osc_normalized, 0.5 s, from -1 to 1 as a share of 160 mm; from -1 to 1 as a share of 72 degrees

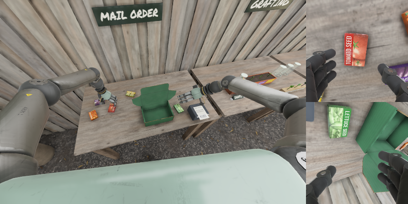R 585 -294 147, 26 65 -72, -58 70 42, 78, tips 0 -49 145, 23 47 146, 0 47 146, -23 47 146. L 648 306 73, 0 0 -100, 12 99 0, 77, tips 0 48 145, 23 -47 147, 0 -47 147, -23 -47 147. Base. Head -6 55. Camera 128 -9 781, 57 -6 -82, -10 -99 0

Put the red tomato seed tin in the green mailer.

[0.005, 0.063, -0.383, -0.425, 0.220, -0.102, -0.24, 0.000, 0.000, 0.000, 0.000, 0.000, 0.000, 0.000, 0.000, 0.000, 0.000, 0.000, 0.000, 0.001, 0.005, -0.002, 0.001, 0.002, 0.002, -0.23, 0.000, 0.000, 0.000, 0.000, 0.000, 0.000, 0.000, 0.000, 0.000, 0.000, 0.000, 0.000, 0.000, 0.000, 0.000, 0.000, 0.000]
